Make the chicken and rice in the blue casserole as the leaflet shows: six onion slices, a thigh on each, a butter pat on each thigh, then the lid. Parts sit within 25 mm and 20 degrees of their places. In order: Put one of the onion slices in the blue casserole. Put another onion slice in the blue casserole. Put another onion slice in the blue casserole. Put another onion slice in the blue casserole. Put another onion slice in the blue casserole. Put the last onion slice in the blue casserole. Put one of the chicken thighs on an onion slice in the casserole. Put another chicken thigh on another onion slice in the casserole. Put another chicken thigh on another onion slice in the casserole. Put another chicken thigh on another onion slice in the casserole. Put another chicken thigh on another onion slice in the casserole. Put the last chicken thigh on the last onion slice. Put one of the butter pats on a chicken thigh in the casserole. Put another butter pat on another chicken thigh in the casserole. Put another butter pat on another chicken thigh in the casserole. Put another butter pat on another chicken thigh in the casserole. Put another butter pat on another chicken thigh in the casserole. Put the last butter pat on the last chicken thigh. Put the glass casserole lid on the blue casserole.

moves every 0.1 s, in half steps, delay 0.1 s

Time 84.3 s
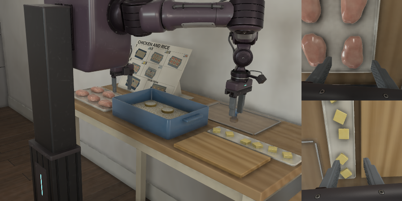C518 R585615550499600500428500431044e563518484 L468626660500600500580500560076e403522665

R545568481500514498500
R521556490500510498500
R506534498500506498500
R498514500
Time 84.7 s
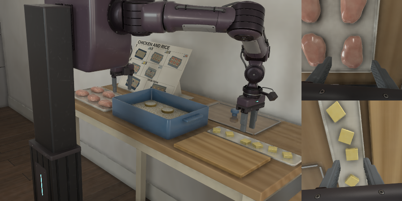C518 R594628546499600500422499438044e564523487 L468626660500600500580500560076e403522665

hold
hold
hold
R498500500
hold
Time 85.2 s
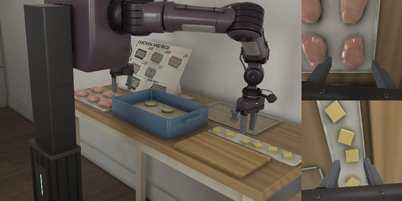C518 R594629546500600500422500438044e564524488 L468626660500600500580500560076e403522665

L498500500
L496500502
hold
hold
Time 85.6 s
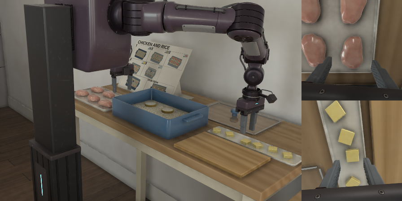C518 R594630546500600500422500438044e564524488 L468626660500600500580500560076e403522665

L498498498
R498498498
L498508500
L498522502500498500500
L498538502
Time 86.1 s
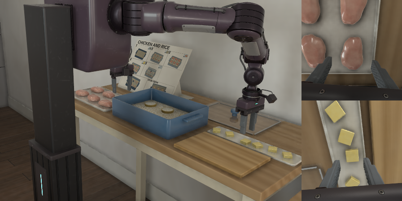C518 R594630546500600500422500438044e564524488 L468628660500600500580500560076e403522665

L496548500500498500500
L496544500
L498528498
L498514498500498498474
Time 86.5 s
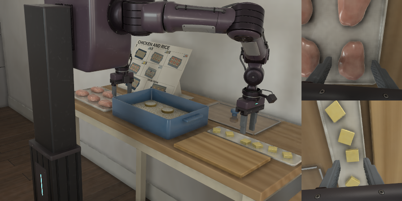C518 R594630546500600500422500438044e564524488 L468637660499600500579501561076e406526666

hold
L498502500500500500500
L498500500
hold
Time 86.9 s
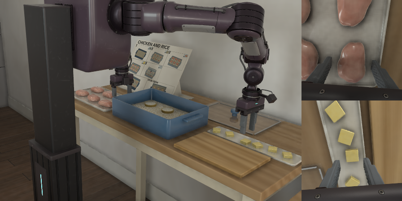C518 R594629546500600500422500438044e564524488 L468639660500600500579500562072e407527666

hold
hold
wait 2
L498482498
L498464498
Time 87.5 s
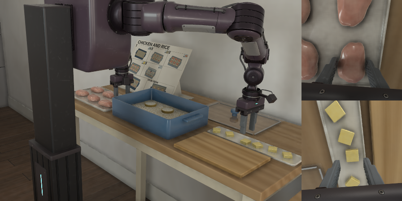C518 R594630546500600500422500438044e564524488 L468639660500600500579500562055e407527666

L502436496
L505414492500498500500
L515410483e502464500
L530422470500498500500
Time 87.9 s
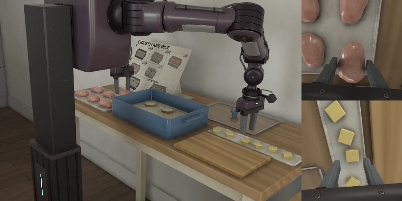C518 R594630546500600500422500438044e564524488 L468626660500600500578500562055e403522665

L549452454
L562480441500498502500
L571492432e596496501
L575498430500498500500e596498497
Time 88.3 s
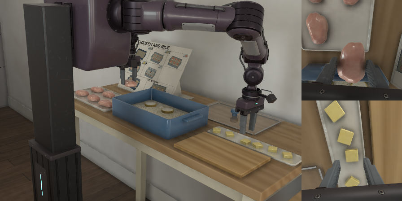C518 R593630546500600500422500438044e564523489 L479615650500600500577500563055e412518666

L573498428e597502489
L571498428500498498500e593504483
L571498430e594504475
L573498430498498498500e598488465
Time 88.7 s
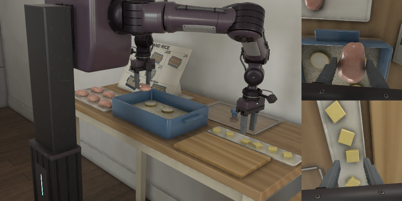C518 R594630546500600500422500438044e564524488 L496615635499600500576500564055e434518664

L573500430e595486457
L571498430500498500500
L571498430
L571500430500498498500e584500438
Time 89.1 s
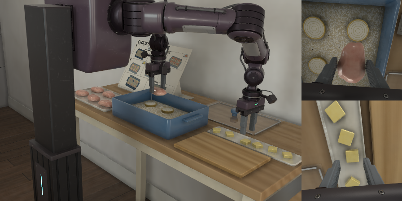C518 R594630546500600500422500438044e564524488 L513615619499600500575501566055e455517655

L571506430500496498500e581490428
L571510432
L565518437
L560524443500498498500
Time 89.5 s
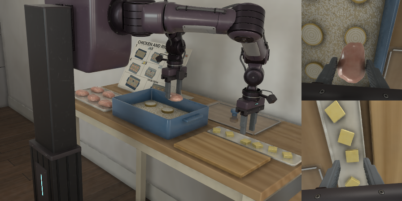C518 R594630546500600500422500438044e564524488 L529616603499600500574501567055e472517640

L545536457
L528542470
L513542485
L502536498
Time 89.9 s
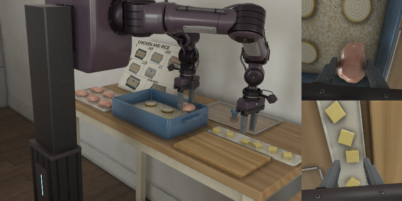C518 R594630546500600500422500438044e564524488 L541624593499600500573500568055e481524627

L496524502500498500500
L496512500500498500521
L496506498
L496502500
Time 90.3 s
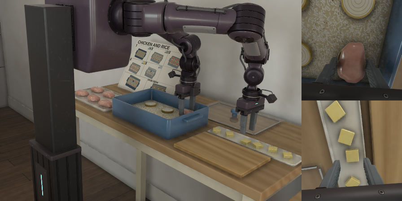C518 R594630546500600500422500438044e564524488 L541630593499600500573501568055e482528624

hold
hold
hold
hold
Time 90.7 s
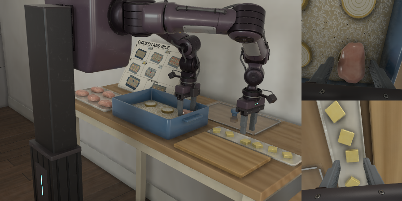C518 R594630546500600500422500438044e564524488 L541631593500600500573500568075e482528624

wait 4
L496498500
hold
hold
L496482500
L494462500
L490440503500502500500
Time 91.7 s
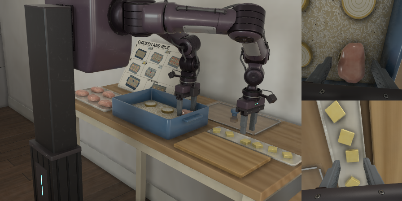C518 R594630546500600500422500438044e564524488 L541629593500600500573500568076e482528625

L483426509
L465442521500502500500
L448468532500504500500e469464544
L429486545e458464553
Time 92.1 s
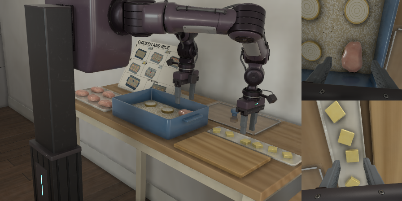C518 R594630546500600500422500438044e564524488 L537616595500600500574500567076e478520631

L418496552500504500500e445476564
L412500557e437490567
L410500557500504500500e432492561
L410500557e430490553
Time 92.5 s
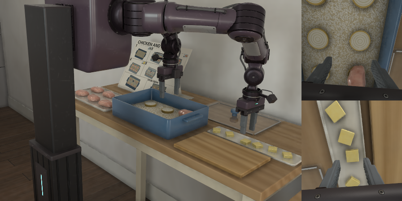C518 R594629546500600500422500438044e564524488 L521614606500600500576500565076e466514646

L412498557500504502500e422490552
L412498555e421490544
L412500555500504500500e411500543
L412500557500504500500e403506539
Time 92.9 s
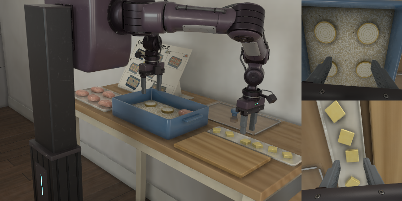C518 R594630546500600500422500438044e564524488 L501614619500600500577500563076e448511658

L410500559500504502500e404504529
L412498557e399498522
L412500557500504500500e397498512
L412500557500504500500
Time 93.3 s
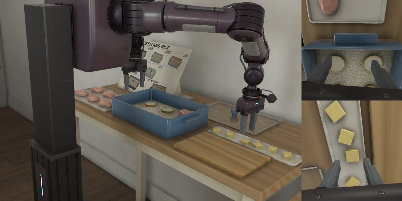C518 R594630546500600500422500438044e564524488 L482614632500600500579500561076e425512665

L412498557500504500500
L410500557
L410502557500502502500
L412504555500504502500
